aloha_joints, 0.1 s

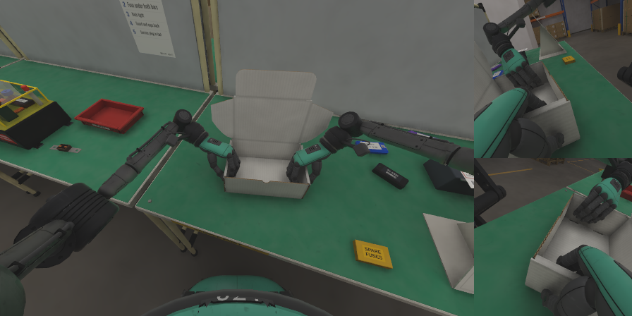R joints 70 54 -87 81 121 -72 -65, 418 -207 29, -36 1 -93, 6 100 -1, 7, tips 19 37 121, 23 59 124, 4 59 123, -12 61 121, -28 63 109. L joints 48 18 -42 62 97 -94 -65, 436 32 42, -45 -22 -86, 11 95 -29, 3, tips 16 -36 123, 19 -55 124, 5 -54 124, -12 -59 120, -28 -59 109. Torso joints 280. Base. Head 0 46. Camera 117 0 529, 63 0 -78, 0 -100 0
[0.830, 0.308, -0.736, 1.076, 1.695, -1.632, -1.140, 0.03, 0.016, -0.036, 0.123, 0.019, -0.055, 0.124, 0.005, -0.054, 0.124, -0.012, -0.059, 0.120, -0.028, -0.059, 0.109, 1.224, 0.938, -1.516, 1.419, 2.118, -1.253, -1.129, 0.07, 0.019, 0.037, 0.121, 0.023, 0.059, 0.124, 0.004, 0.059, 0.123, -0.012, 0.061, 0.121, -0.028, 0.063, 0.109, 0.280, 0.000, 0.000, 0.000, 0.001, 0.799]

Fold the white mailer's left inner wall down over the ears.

[0.810, 0.304, -0.696, 1.052, 1.743, -1.631, -1.175, 0.00, 0.020, -0.071, 0.104, 0.020, -0.039, 0.116, 0.005, -0.046, 0.119, -0.012, -0.058, 0.120, -0.027, -0.057, 0.109, 1.217, 0.933, -1.519, 1.412, 2.122, -1.252, -1.131, 0.00, 0.018, 0.043, 0.119, 0.023, 0.059, 0.124, 0.004, 0.060, 0.123, -0.012, 0.061, 0.121, -0.028, 0.063, 0.109, 0.280, 0.000, 0.000, 0.000, 0.003, 0.799]
